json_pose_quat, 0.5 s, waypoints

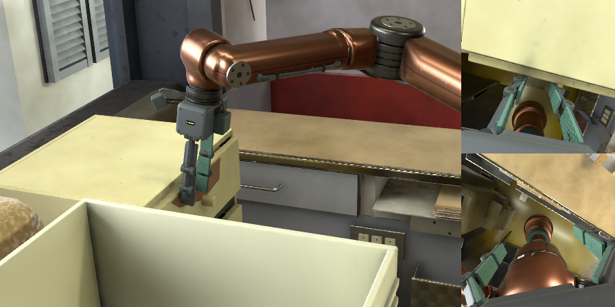R 409 -107 1442, 0 0 -100, 0 -100 0, 138. L 486 668 1140, 12 12 -99, 71 -71 0, 49. Camera -706 1039 1724, 86 -32 -38, -37 -93 -5
{"right": {"position": [0.409, -0.107, 1.442], "rotation": [0.001, -1.000, -0.001, 0.000], "gripper": 0.138}, "left": {"position": [0.486, 0.668, 1.140], "rotation": [0.032, -0.921, -0.382, -0.076], "gripper": 0.049}}

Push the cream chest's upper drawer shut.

{"left": {"position": [0.449, 0.630, 1.201], "rotation": [0.034, -0.920, -0.381, -0.080], "gripper": 0.109}}
